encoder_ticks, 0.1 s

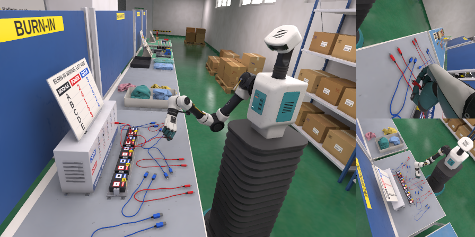R joints 17 16 114 50 -98 -75, 482 -207 957, 41 -6 -91, 5 100 -4, 0, tips 18 40 104, 18 60 107, 7 45 63, -10 42 56, -22 42 51. Torso joints 402. Base. Camera 787 812 1619, -31 -84 -44, -95 30 8
2242,2232,3351,2616,931,1200,0,18,40,104,18,60,107,7,45,63,-10,42,56,-22,42,51,402,0,0,2048

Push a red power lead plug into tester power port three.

2185,2234,3361,2526,1039,1278,0,20,53,97,21,47,99,7,45,63,-11,43,56,-22,42,51,401,0,0,2048
